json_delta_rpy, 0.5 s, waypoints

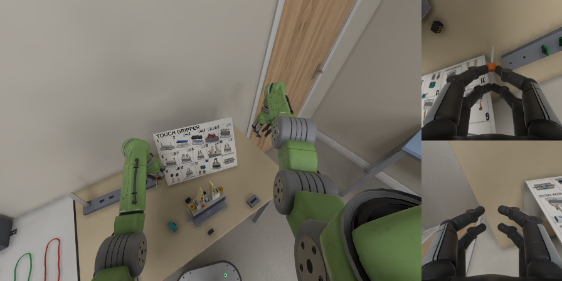R 663 -421 201, 0 0 -100, -1 100 0, 22, tips 18 -19 146, 18 19 147, -18 19 146, -18 -19 146. L 560 155 135, 17 -5 -98, 26 97 -1, 7, tips 18 11 147, 18 -12 147, -18 -5 145, -18 5 145. Base. Camera 113 -18 822, 66 -14 -74, -21 -98 0

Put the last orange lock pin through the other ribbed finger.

{"right": {"position": {"x": 0.0, "y": -0.2, "z": -0.3}, "rotation": {"roll": 0.0, "pitch": 0.1, "yaw": 0.0}, "index": {"index_x": 0.0, "index_y": 0.5, "index_z": -0.1}, "middle": {"middle_x": 0.0, "middle_y": 0.1, "middle_z": -0.1}, "ring": {"ring_x": 0.0, "ring_y": -0.1, "ring_z": 0.0}}, "left": {"position": {"x": -14.6, "y": -14.6, "z": -5.5}, "rotation": {"roll": 3.0, "pitch": 9.8, "yaw": 0.3}, "grip": 0.00, "thumb": {"thumb_x": 0.0, "thumb_y": -13.0, "thumb_z": -6.0}, "index": {"index_x": 0.0, "index_y": 20.0, "index_z": -9.0}, "middle": {"middle_x": 0.0, "middle_y": 15.0, "middle_z": -7.0}, "ring": {"ring_x": 0.0, "ring_y": -15.0, "ring_z": -7.0}}, "base": {"forward": -0.1, "left": -0.1, "turn_left": 0.0}}
